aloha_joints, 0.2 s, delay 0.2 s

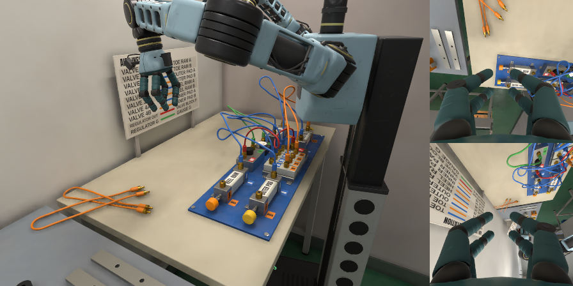R joints 123 80 -80 114 -53 86 77, 395 -235 461, 32 56 -76, -87 50 0, 26, tips 19 -21 131, 19 21 131, -19 21 131, -19 -21 131. L joints 118 51 -105 91 -67 105 -58, 457 265 313, -17 2 -98, -13 -99 0, 26, tips 18 21 131, 19 -21 131, -19 -21 131, -19 21 131. Torso joints 772. Base. Camera 131 872 495, 27 -87 -40, -96 -29 -2
[2.063, 0.897, -1.837, 1.596, -1.169, 1.832, -1.005, 0.24, 0.018, 0.021, 0.131, 0.019, -0.021, 0.131, -0.019, -0.021, 0.131, -0.019, 0.021, 0.131, 2.149, 1.388, -1.401, 1.992, -0.923, 1.505, 1.335, 0.23, 0.019, -0.021, 0.131, 0.019, 0.021, 0.131, -0.019, 0.021, 0.131, -0.019, -0.021, 0.131, 0.772, 0.000, 0.000, 0.000]

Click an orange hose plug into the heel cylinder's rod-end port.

[2.062, 0.893, -1.837, 1.593, -1.168, 1.832, -1.004, 0.24, 0.018, 0.021, 0.131, 0.019, -0.021, 0.131, -0.019, -0.022, 0.131, -0.019, 0.021, 0.130, 2.148, 1.390, -1.402, 1.990, -0.923, 1.505, 1.331, 0.24, 0.019, -0.021, 0.131, 0.019, 0.021, 0.131, -0.019, 0.020, 0.131, -0.019, -0.021, 0.130, 0.772, 0.035, 0.072, -0.165]
